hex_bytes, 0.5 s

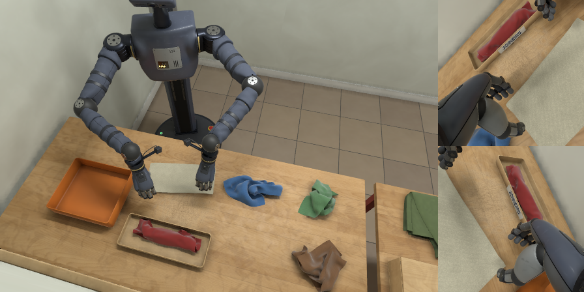R -319 1132 509, -8 97 21, 36 22 -90, 60, tips 15 9 124, 21 84 126, 4 84 125, -13 85 121, -28 87 109. L -80 1131 543, 6 98 21, 34 -22 92, 60, tips 15 -9 124, 21 -84 125, 4 -84 126, -12 -85 122, -28 -87 109. Base. Camera 1219, -1 85 53, 100 1 0

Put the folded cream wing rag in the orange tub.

92481879E70A74E42F5ED8008008008008008008008008008008008008008008009789137E58EB72DBE05ED800800800800800800800800800800800800800800800800800800
